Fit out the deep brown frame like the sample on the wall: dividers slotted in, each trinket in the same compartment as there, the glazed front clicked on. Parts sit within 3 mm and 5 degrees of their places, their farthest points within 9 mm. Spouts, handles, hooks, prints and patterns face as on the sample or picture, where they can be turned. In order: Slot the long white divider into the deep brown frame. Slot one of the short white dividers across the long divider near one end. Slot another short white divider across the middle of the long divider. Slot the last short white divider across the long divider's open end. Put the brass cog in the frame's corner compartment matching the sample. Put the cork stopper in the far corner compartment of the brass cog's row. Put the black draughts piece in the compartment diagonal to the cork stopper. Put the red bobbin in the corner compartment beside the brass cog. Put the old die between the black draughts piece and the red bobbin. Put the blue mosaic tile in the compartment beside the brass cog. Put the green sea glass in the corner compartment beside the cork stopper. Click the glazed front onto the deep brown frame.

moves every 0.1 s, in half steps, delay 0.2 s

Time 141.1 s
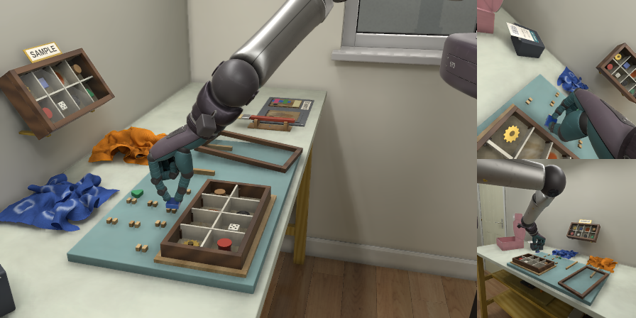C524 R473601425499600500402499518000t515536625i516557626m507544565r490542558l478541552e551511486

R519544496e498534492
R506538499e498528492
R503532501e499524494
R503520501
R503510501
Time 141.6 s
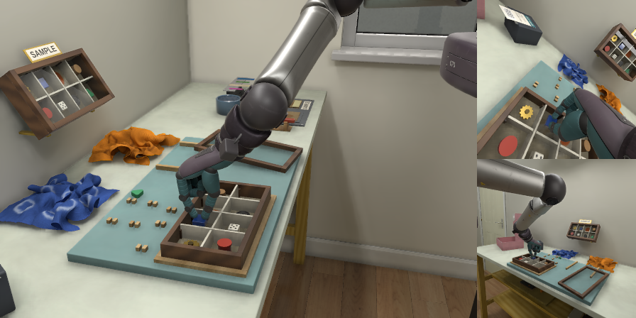C524 R482610424500600500404500528000t515536625i516557626m507544565r490542558l478541552e552518486

hold
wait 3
R502498499t501505498i501496498m500500502r500500502l501500502
Rt500500499i500500499m500499505l501499504
Rt500497500i500503500m500500508r500500505l500498506
Rr500499503l500499505
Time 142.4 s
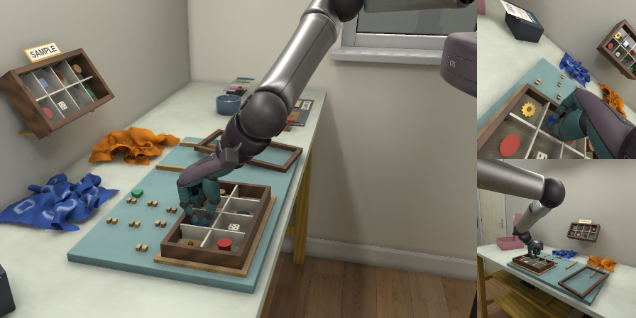C524 R482613425500600500404500528000t515536625i516558625m507544565r490542558l478541553e552520486

Rm500500505r500500502
Rm500500502r500500502
Rl501500501
Rr500500502
hold
Rr500499501
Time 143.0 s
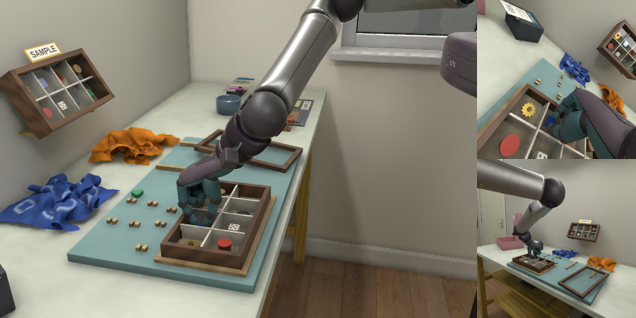C524 R482613425500600500404500528004t515533624i516560625m507544574r490541564l479539560e552520486

Rr500499501
R502498499
R502492499
R502482499
R502466499
R497452506
R474442528500492500500e508452514
R448438554500484500500e516444521
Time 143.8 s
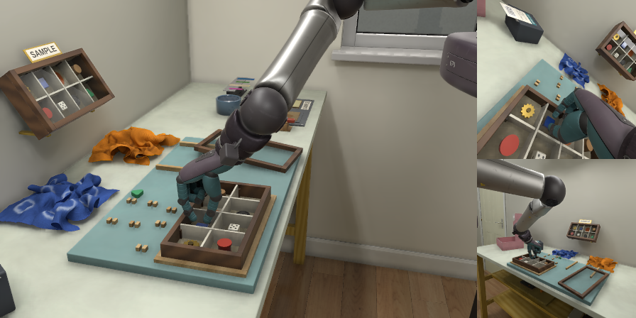C524 R482610424500600500404500528004t515533624i516560625m507544574r490540566l479539560e552518486

R421448581500476500500e518448520
R407464596500472500500e509454511
R399482602500472500500e498468501
R395494604500472500500e488484491
R400506599499472503500
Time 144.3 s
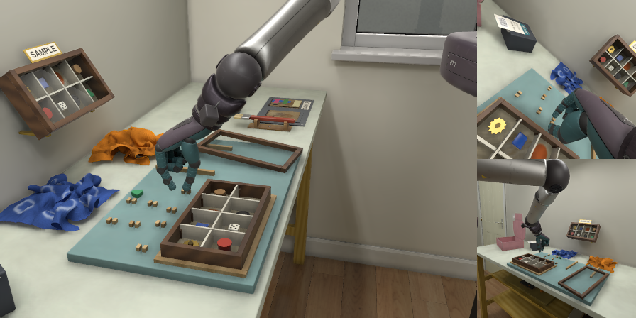C524 R470599436501600500401501516004t515533624i516560625m507544574r490540566l479539560e554507489

R409516592499474503500
R430530571499480503500
R450540551501484502500
R475540525
R492530511
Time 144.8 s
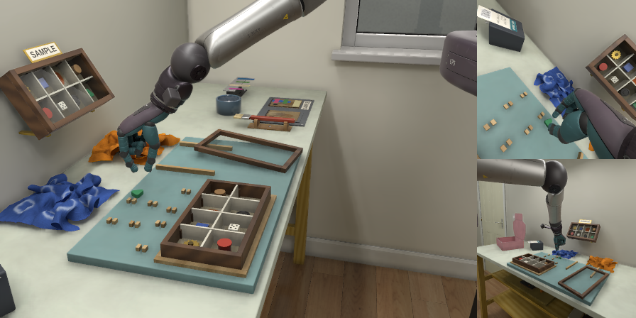C524 R448601458501600499400501496004t515533624i516560625m507544574r490540566l479539560e551509486

R501516502
hold
hold
hold
hold
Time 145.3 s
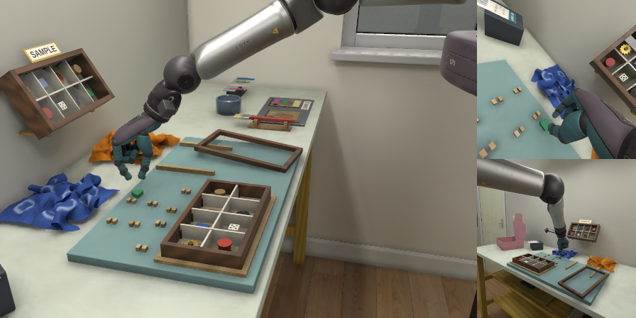C524 R445607461500600500400500492004t515533624i516560625m507544574r490540566l479539560e549516484

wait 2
R502510499t500493500i499507500
R503522498500502500500t500489500i499511500
R503538498500504500500
R503542498
R502538499500504500500
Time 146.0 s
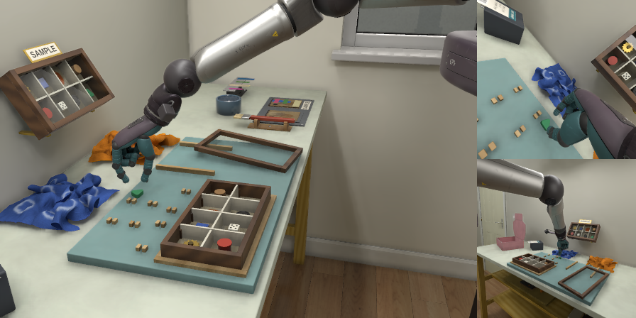C524 R445610461500600500400500493016t515525625i515568625m507544574r490540566l479539560e549517483

R501526497
R502514499
hold
hold
hold
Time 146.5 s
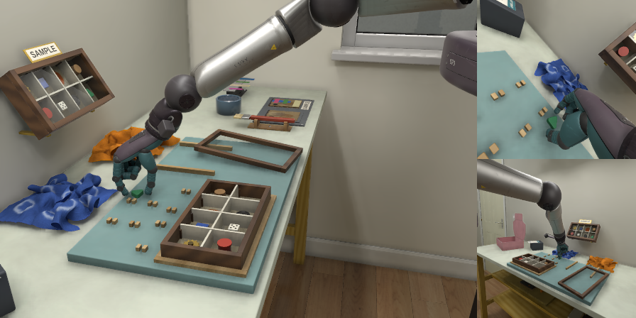C524 R445617461500600500400500495020t515522624i515571625m507544574r490540566l479539560e548522481

Rt500506500i500495500
hold
Rt500506500i500494500
Rt500505500i500494500
Rt500504500i500494500
Rt500501499i500497499
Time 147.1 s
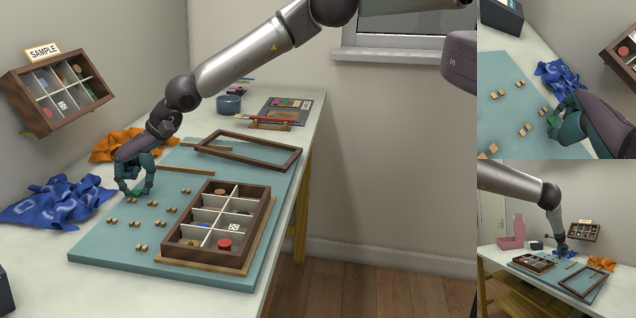C524 R445617461500600500400500495012t515528625i515566626m507544574r490540566l479539560e548522481

Rt500505498i501493498m500500498r500500499l500500499
Rt501508498i501493498m500500497r500500497l500500497
R502494499i501493498m500500497
R503488498m500500497r500500497l501500497
R502476499m500500497r500500497
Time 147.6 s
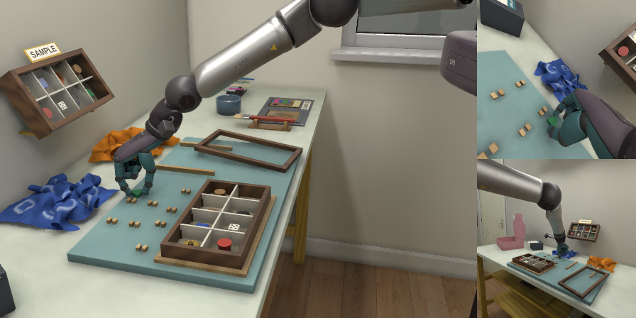C524 R445617461500600500400500495010t515529624i515564626m507544572r490540564l478539558e548522481

R502462499m500500497l501501498
R505454497500510500500m500500497r500501497l500501498e508470514
R513456495500528500500e505468513
R521462493500548500500m500500497r500501498l500501498e503466510
R528468493500564500500e493462499
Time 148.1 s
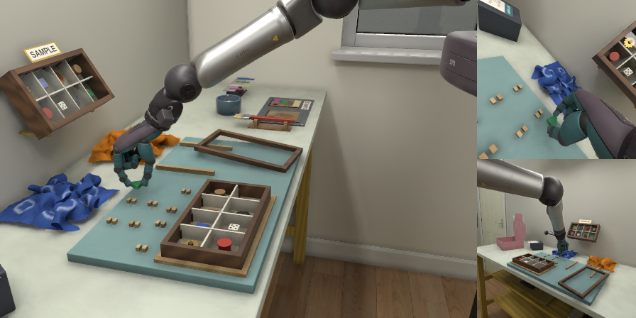C524 R445610461500600500400500498010t515529624i515564625m507544567r490541559l479540554e549518483

R534474490501574502500e488460491
R538478490501580502500
R541480491501584502500
R543484490500586500500
R544486489500586500500e474502469
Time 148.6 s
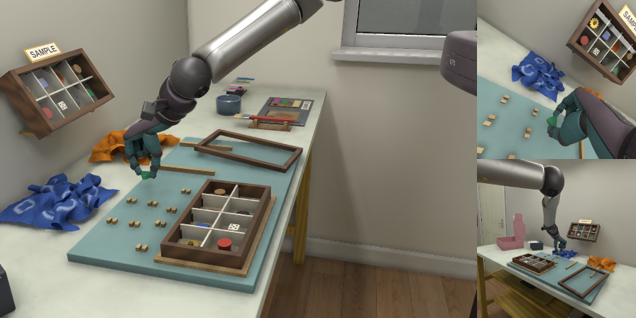C524 R452604460500600500412500547010t515529624i515564625m507544565r490541558l479541553e548510483

R546490488500586500500e472512465
R548490487499586498500e470516462
R548492487499586498500e471516461
R549494489499586498500e475524464
R550496488501586497500
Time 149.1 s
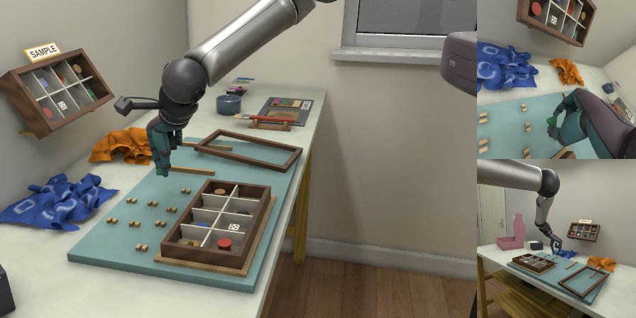C524 R461602458499600500459500591010t515529624i515564625m507544565r490541558l479541553e543510477

R549496489499586498500
R550496486499586498500
R550498486498584497500
R548498487498584497500
R549500489499584498500
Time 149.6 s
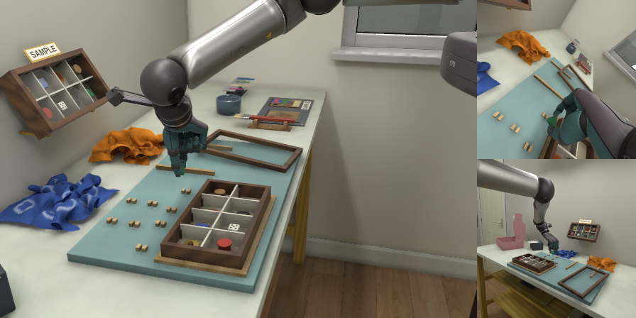C524 R471600456499600501524500597010t515529624i515564625m507544565r490541558l479541553e538514470

R547500490499586498500e490504483
R547500490499584498500e489484485
R547498490500584500500e492476493
R547498490500584500500e505486509
R548500492500586500500e515502523
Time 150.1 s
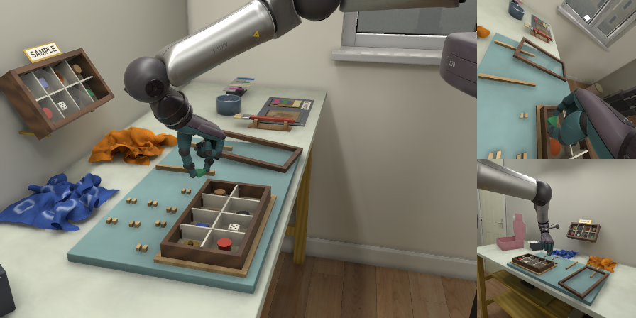C524 R481601453500600500578500563010t515529624i515564625m507544565r490541558l479541553e536517466

R548502492499586498500
R547504490497584499500
R547506490497584499500
R545506491500584500500
R545506491500584500500
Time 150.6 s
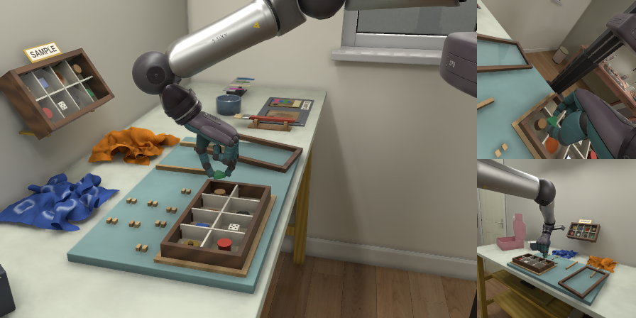C524 R491601451500600500600500503010t515529624i515564625m507544565r490541558l479541553e540517472

R545510491500584500500
R544512492498584501500
R542516493500580500500
R535518492500574500500
R527522494500558500500
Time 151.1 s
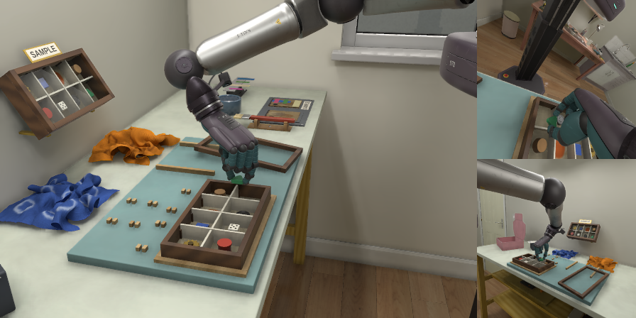C524 R501604450500600500581500442010t515529624i515564625m507544565r490541558l479541553e553521486

R518526495498542501500e546528525
R511532496498524501500
R505536497
R502534499
R502528499
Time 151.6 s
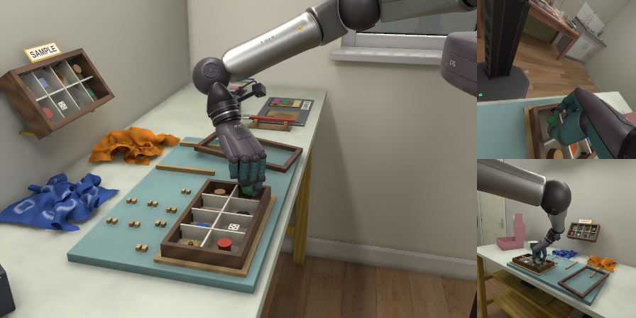C524 R505610449500600500555500416010t515529624i515564625m507544565r490541558l479541553e565526494

R503516501
hold
hold
R502500499
hold
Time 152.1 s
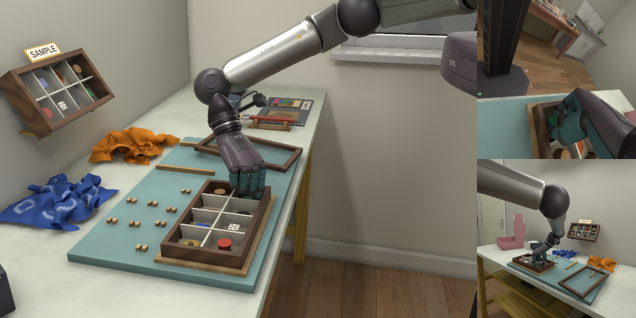C524 R506614449500600500555500416010t515529624i515564625m507544565r490541558l479541553e565529493

hold
hold
R502498499500504500500
R502498499500506500500
R502498499500508500500
R503498498500506500500
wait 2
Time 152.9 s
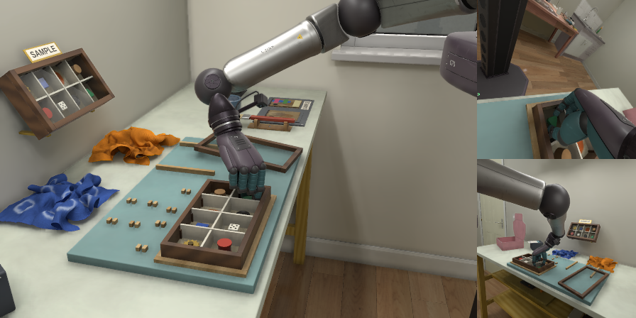C524 R505615449500600500552500415010t515529624i515564625m507544565r490541558l479541553e565529494

hold
Rt501506499i501495499r500501499
Rt500502500i500498500r500501500
Rt500499500i500501500r500499500
Rt500497500i500503500r500499500
hold
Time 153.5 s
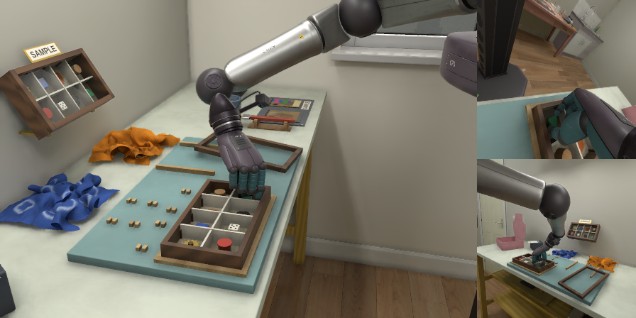C524 R506614449500600500551500414011t515529625i515565626m507544565r490542558l479541553e566529494

Ri500502500
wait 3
Ri499502500
hold
hold
R502492499i500502500
R502482499
R502460499i500502500
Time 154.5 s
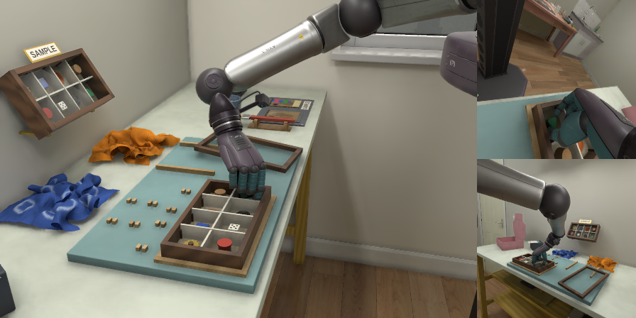C524 R506614449500600500551500414014t515526625i515566625m507544565r490541558l479541553e566529494

R502446499500498500500m500500502r500500501l500500501
R499452498500480500500i500499500m500499505r500499504l500500503
R497468495500458500500m499500506
R497484495500438500500m500500502r500498503l500500503
R497492495500426500500m500500502r500500502l501498503
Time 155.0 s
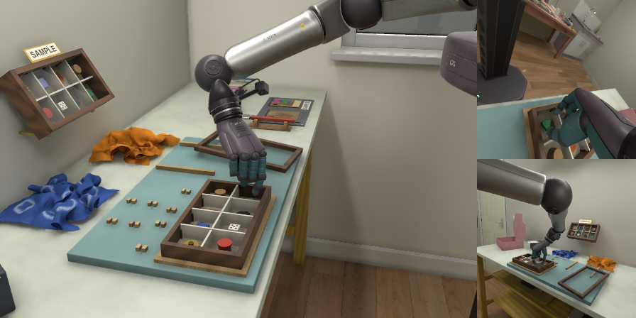C524 R506607449500600500554500416015t515526625i515568625m507544567r490541559l478541554e566525495

R500494496500422500500m500500502r500500502l501498503
R501494497502422499500r500500502l500499503
R501496497502422499500m500500502r500500502e455488461
R501496497500422500500m500500502l500500501
R501496497500422500500m500500502r500501501
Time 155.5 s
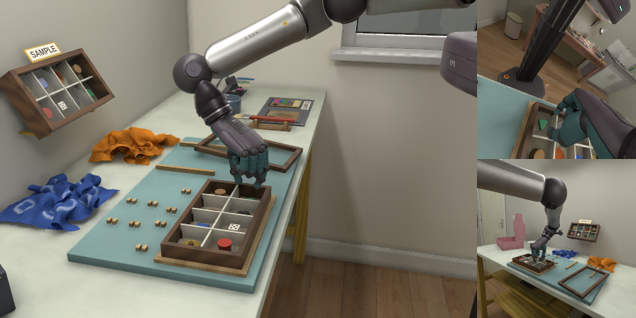C524 R505605448500600500589500455014t515526625i515568625m507543571r490539564l479539559e554520487

R499494498501422502500r500501501
R498496497501422502500
R500496496502420499500
R501496497502422499500
R501496497500422500500
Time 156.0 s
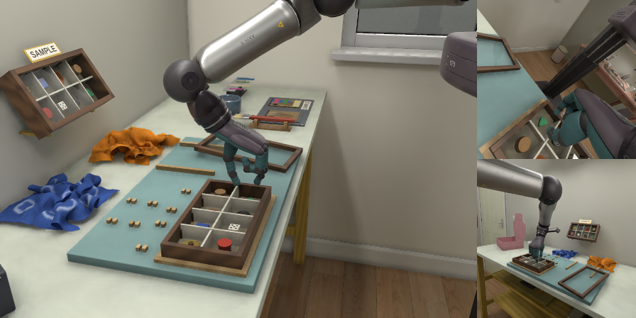C524 R504604447500600500599500514014t515526625i515568625m507543574r490540566l479539560e546516480

R499494498500422500500e490474490
R501494497500422500500
R501496497501426502500
R501496497501432502500
R501496497500444500500
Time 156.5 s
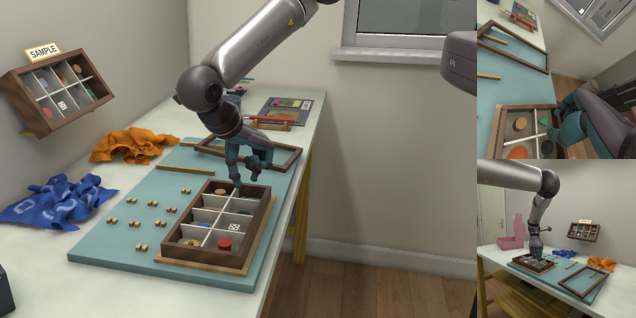C524 R504603447500600500573500569014t515526625i515568625m507543574r490540566l479539560e543510477

R499496498500454500500
R498498497500470500500
R497496495500482500500
R498496497
hold
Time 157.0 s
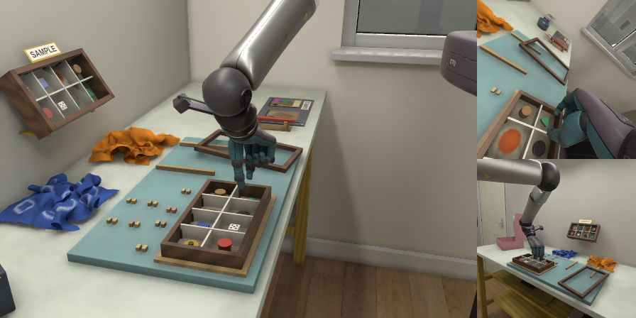C524 R503603447500600500538500592014t515526625i515568625m507543574r490540566l479539560e543504477

hold
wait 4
Rt504502500i500504501m499500502
Rt528515497i499525500m499500514r500499505l500500501
Rt547534485i501549491m497529545r498509535l499500516
Rt545550469i506559478m497581544r494551553l493522540
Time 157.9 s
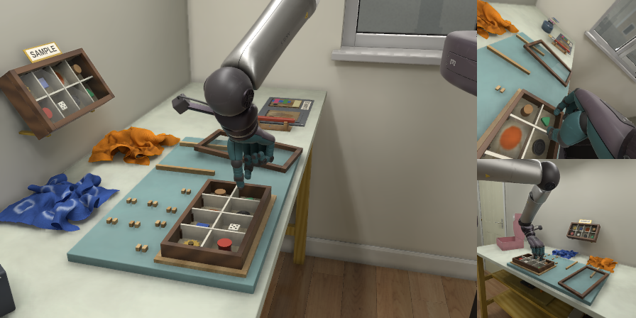C524 R503602446500600500535500594015t516527625i515569626m506543574r490540566l479539560e542503477

Rt518556458i511545476m499600513r493595529l483566535
Rt494545464m501573485r495586498l482580506
Rt489525479i506509492r498547482l488556484
Rt494508494i501499501m501505495r500512491l497521485
Rt499493506i494478518m500478513r500494504l499503497
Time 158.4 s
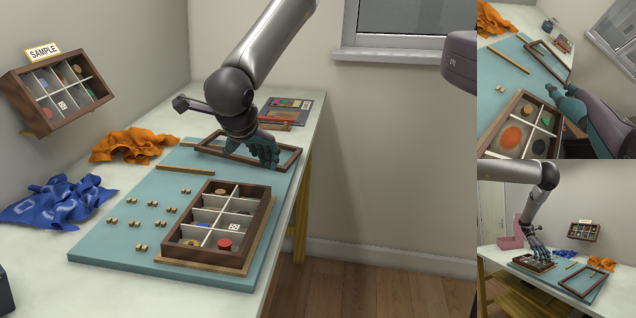C524 R503602446500600500535500594032t566593582i524638603m504641614r483626613l463600602e542503477

Rt493479513i491445528m499429513r502457516l502479513
Rt482466512i493421519m501409483r505415497l511438511
Rt470458501i498434505m502429455r506418460l517424481
Rt472464493m505470459r505453452l513447461
Rt481476493i501487497m502493480r502488470l509483464
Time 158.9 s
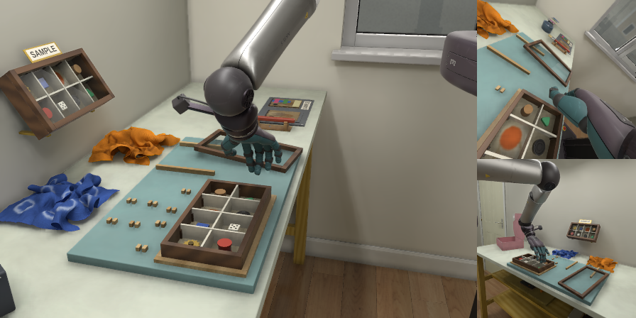C524 R503602446500600500535500594000t551581589i516586628m501574619r485587619l465591603e542503477

Rt492491496i500496499m500498493
Rt497499497i500498499m500500496r500500494l501500494
R498506501504500500500t499499499i500498499
R490518506512500498500t499499499e479522475
R486532508518500495500i500501500r500500499
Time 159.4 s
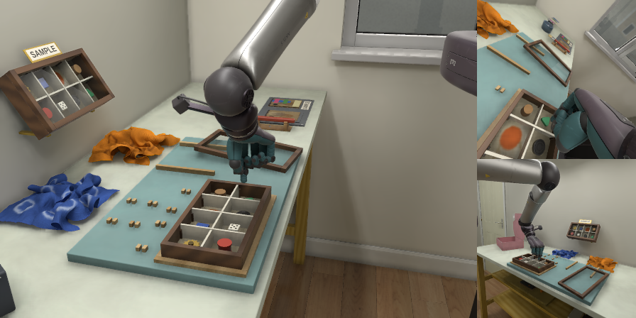C524 R503602446500600500535500594000t523545582i517549625m506543576r490540570l478539560e542503476

R490542506515500494500t499500499i500502501
R495544503510500497500i500502501
R498544501
R500536500
R502530499
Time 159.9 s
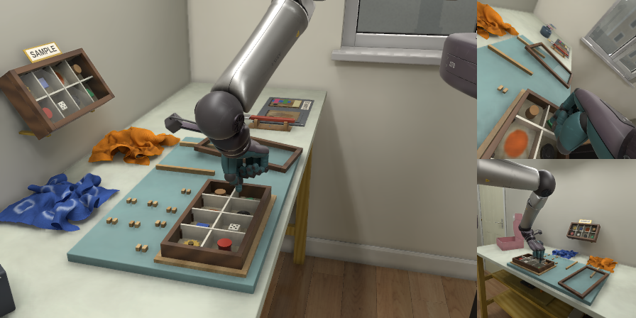C524 R501609448504600509535490593000t522544580i518547624m506544575r490540567l478539559e538509470

R503520501
hold
R504502503
R505500502
hold
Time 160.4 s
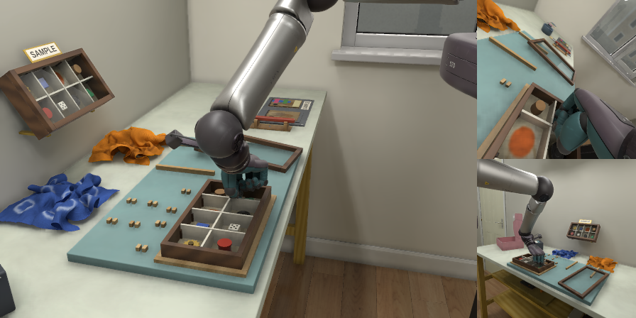C524 R501616448503599510535490593000t521544580i518548625m506544575r490540567l478539559e537513468

R504500500
Rt499500500
R502500499
R500496500
R500490500
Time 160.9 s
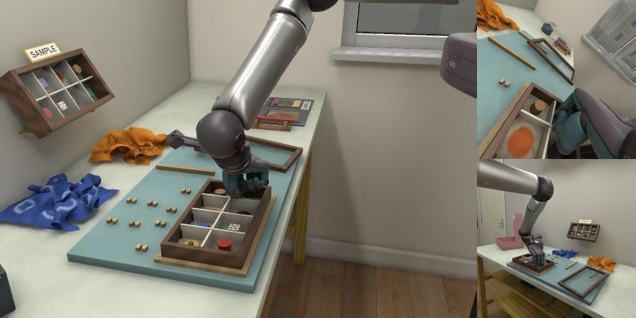C524 R501616448503599510535490593000t521544580i518548625m506544575r490540567l478539559e537513469

R502476499
R502458499e507482512
R518452499e511474519
R544456501
R556472501
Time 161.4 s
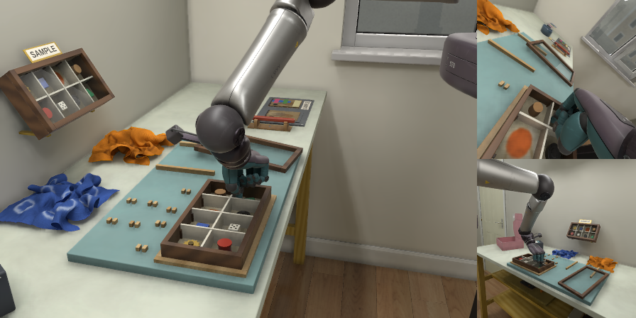C524 R501612448503599510535490593000t521544580i518548625m506544575r490540567l478539559e538511469

R539484501
R518494499
hold
hold
hold
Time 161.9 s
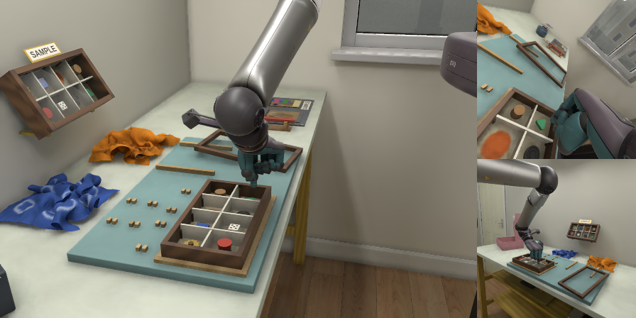C524 R508606448503599510535490593000t521544580i518548625m506544575r490540567l478539559e541507474

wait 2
R501498497500490500500
R502498495500478500500
R501500490500458500500
R501500486500440500500
R502500483500426500500e499468498
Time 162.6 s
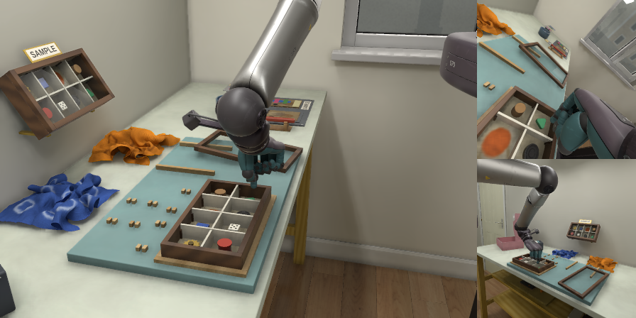C524 R508606447503599510530490595000t521544580i518548625m506544575r490540567l478539559e540506474

R503500480500420500500e503468501
R503500480500416500500e506468503
R503502480500416500500
R503500480501416502500
R504500482501420502500
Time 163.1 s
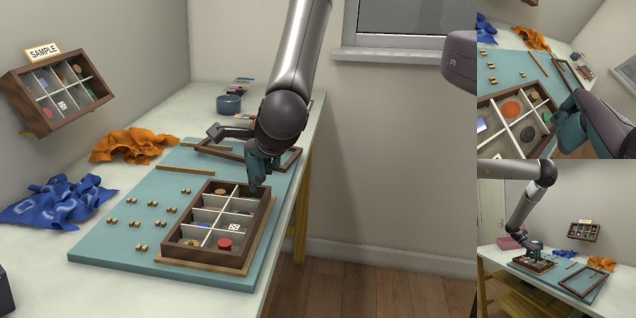C524 R508607444498599510477490597000t521544580i518548625m506544575r490540567l478539559e540499473

R504502482500426500500e513468511
R503504485500436500500
R501512486498456501500
R500522484498474501500
R500530488
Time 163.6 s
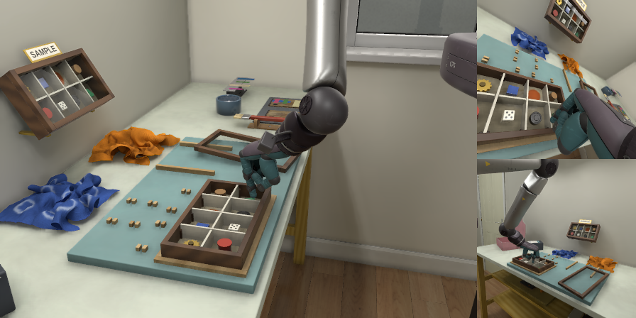C524 R508607440493599507426489567000t521544580i518548625m506544575r490540567l478539559e543491475

R501534493
R502532499
R502526499
R500516500
hold
